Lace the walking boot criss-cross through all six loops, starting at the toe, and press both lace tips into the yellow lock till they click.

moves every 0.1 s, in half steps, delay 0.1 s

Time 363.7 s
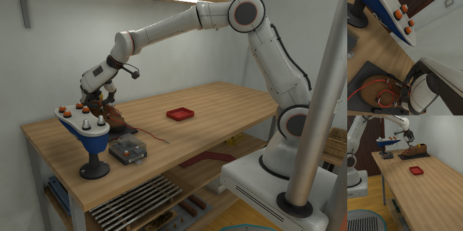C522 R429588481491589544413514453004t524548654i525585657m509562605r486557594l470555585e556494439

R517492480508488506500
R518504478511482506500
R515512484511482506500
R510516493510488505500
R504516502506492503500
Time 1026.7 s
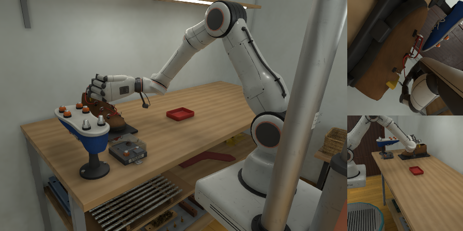C522 R415573498409492541459512410000t524556654i526574658m509564589r485561580l469559572e540500443

R501496499501500504500
R503498497501500507500
R503500497501500510500
R504498496502500511500
R503500497502500509500
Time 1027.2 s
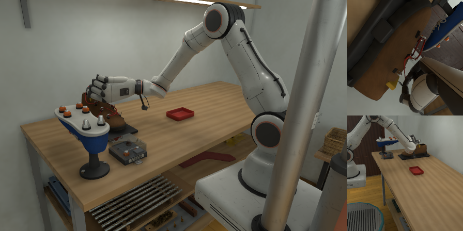C522 R415572497410486541458510410000t524556654i526574658m509564589r485561580l469559572e539501444

R503500497501500507500
R501500499501500504500
R501502499
R501504499
R501506499
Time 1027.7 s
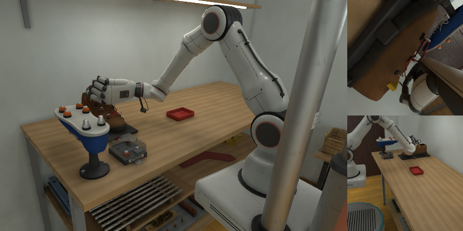C522 R415573497410483541457510410000t524556654i526574658m509564589r485561580l469559572e538502445

R503506500
R504506499
hold
hold
hold
R501502499
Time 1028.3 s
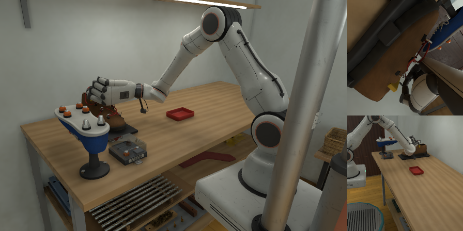C522 R415573497410482541457510410000t523556654i526574658m509564589r485561580l469559572e537503445

R501498499
R503494497
R504490499
R506492500
R508496500
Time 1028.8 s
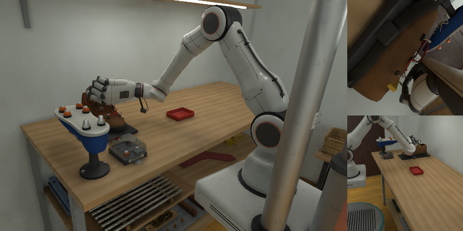C522 R415572497410483541457510410000t524556654i526574658m509564589r485561580l469559572e538502445

R508498500500500503500
hold
hold
R503498500
hold
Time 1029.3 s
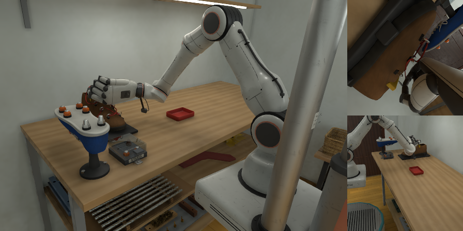C522 R416572497410482541457509410000t524556654i526574658m509564589r485561580l469559572e538502445

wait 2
R503498500
R504500502
hold
R503502500
R503504500
R504504499
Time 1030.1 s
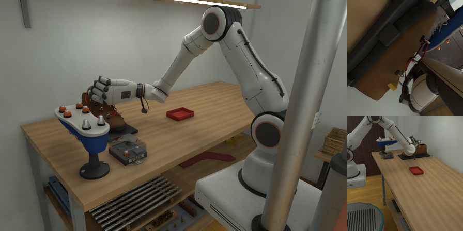C522 R417573497410482541457509410000t524556654i526574658m509564589r485561580l469559572e538503446

R503504497
R501506499
hold
R504504499
hold
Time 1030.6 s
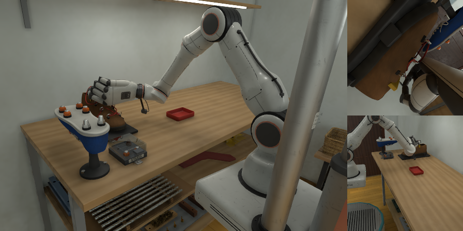C522 R417573497410482541457509410000t523556654i526574658m509564589r485561580l469559572e538503446

hold
R504500499
R503496497
R501494499
R499492499
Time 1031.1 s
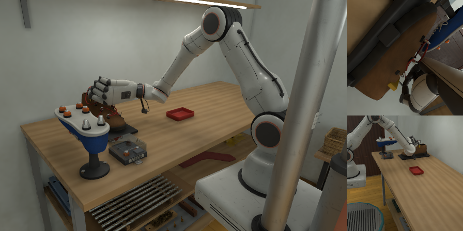C522 R417573497410482541457509410000t524556654i526574658m509564589r485561580l469559572e538503445

hold
R500496497
R500502497
R501506499
R503506500
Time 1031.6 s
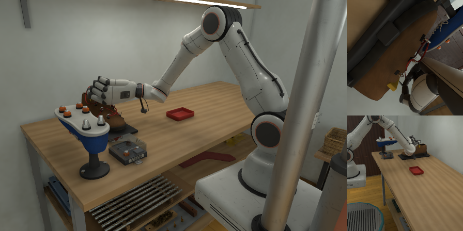C522 R416573497410482541457509410000t524556654i526574658m509564589r485561580l469559572e538503445

R503504500
R501504499
hold
hold
hold
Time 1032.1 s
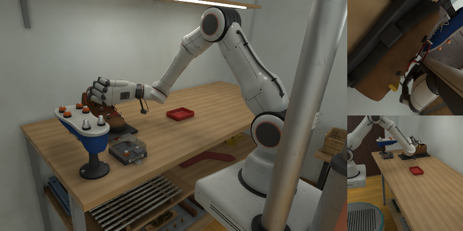C522 R416574497410482541457509410000t524556654i526574658m509564589r485561580l469559572e537503446

hold
R503502497500504500500
R503502497503508500500
R503502494504510502500
R503502494506512503500
R503502494506514503500
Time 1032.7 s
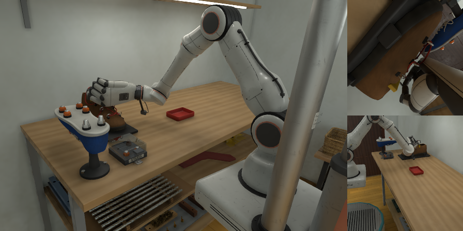C522 R416574497414479546451512414000t523556654i526574658m509564589r485561580l469559572e537502444

R503502494504514504500
R503502494504512504500
R504502496506512503500
R504504496
R502506496
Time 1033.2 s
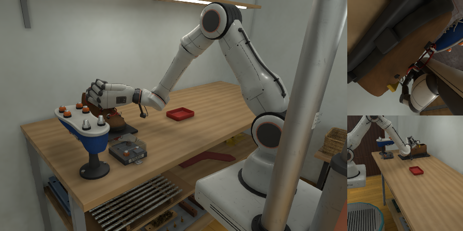C522 R416574497420475554442514420000t524556654i526574658m509564589r485561580l469559572e536501441

R501510499
hold
hold
R501510499501502501500
hold
hold
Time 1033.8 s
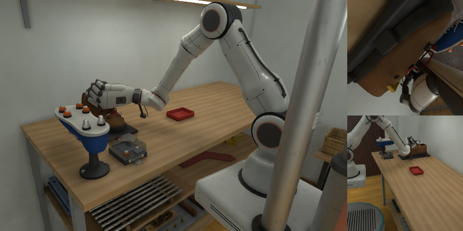C522 R416574496419475554442514420000t523556654i526574658m509564589r485561580l469559572e536501441

R503510500
R503512500
R501514499
R500516500
hold
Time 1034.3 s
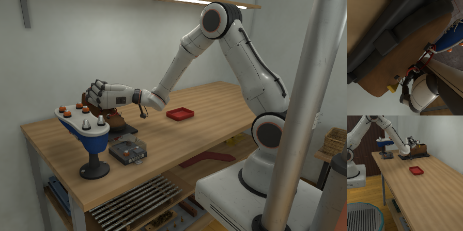C522 R416574496419476554442514420000t523556654i526574658m509564589r485561580l469559572e536501441

R501518501
hold
hold
hold
hold
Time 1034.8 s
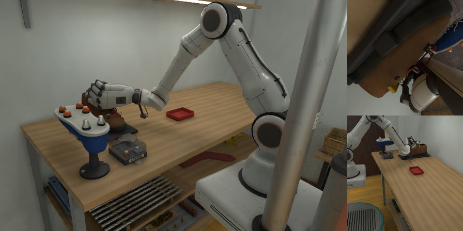C522 R416575496419478554442513419000t523558653i527573657m509564589r485561580l469559572e536501441

R500506503t502510496
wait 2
R500504503t502508497i502491495
R501502501
R503498500t502507497i501492495
R503496500504500504500t502505498i501493496m500500499r500501498l500501499
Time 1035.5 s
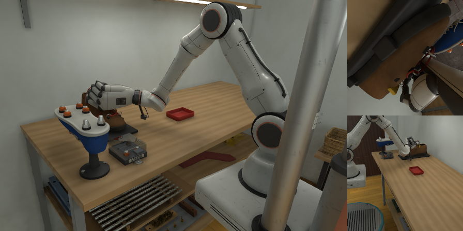C522 R417576496419478555442513420000t523558653i527573657m509564589r485561580l469559572e536501440

R506496500499502501500t501500500i500499498m500501498l500501498
R508496500490502498500t501499500m500500501r501500500l500499500
R509494498485500495500t501497500i500502499m500499505r500499502l500499502
R507494499482500492500t501494501i500508500m500498509r501495507l501499505
R506494497482502492500t500492501i499511500m500496511r500496514l501497508
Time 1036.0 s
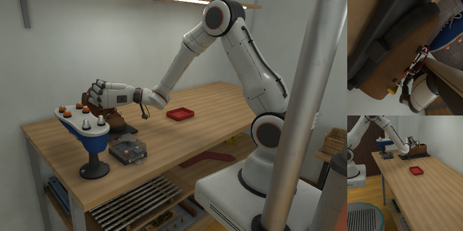C522 R418576496419487557442507419000t524554654i527577656m509563593r486559582l468559574e539498438

R504494499482502492500m499499511
R503494500485500492500m499500508l501499504
R503496500487500495500m500500503l501500502
R503496500493500498500m500500502r500500501l501500502
Rt501501500m500501501l500500502
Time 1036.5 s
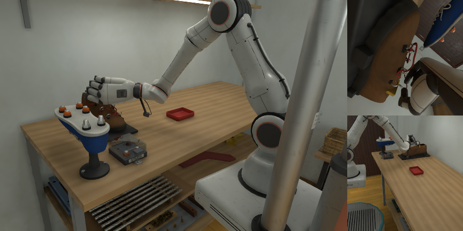C522 R418576496419499559441499419004t524548654i526586657m509561604r486557594l469556581e541495436

Rl500500502
Rt500501500l500500502
hold
Rl501499501
R501498499l501499501
R500496500
R497496503500502497500
R494496503
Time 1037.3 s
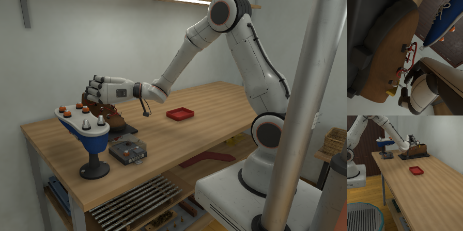C522 R417576497420500559441500420003t524549654i526586657m509562605r486557594l470555585e541495436

R494494503
R496496504
R498496504i499499500
hold
R503498500i500498500
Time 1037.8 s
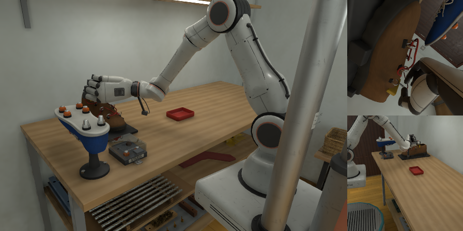C522 R416575498420500560440500420003t524549654i525585657m509562605r486557594l470555585e541496436

Rt500502500i500497500
Rt500504500i501495500
Rt500504500i500495500
Rt500503500i500494499
Rt500503500i500494499
Rt500503500i501495500
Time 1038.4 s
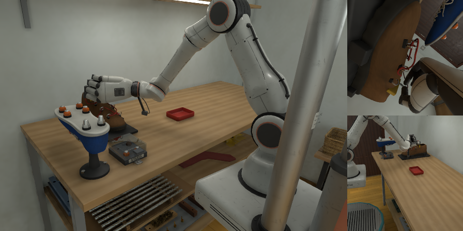C522 R416575498420500560440500420000t524553654i526579657m509562605r486557594l470555585e541496436

Rt500504500i500495500
Rt500504500i501495499
Rt501502498i501497498r500500499
Rt501506496i501493496m500500496r500501496l500501497
Rt502510495i502490495r500500496l501500496
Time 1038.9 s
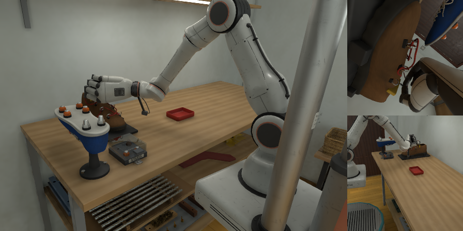C522 R416575498420500560440500420000t524555655i527575657m509562605r486557593l470555585e541496436

Ri502490495m500500495r500500496l501501496
Rm500500495r500500496l501501496
Rt501510495m500500496r500500496
Rm500500496r500501496l500501497
Rm500500496r500501496l500501497
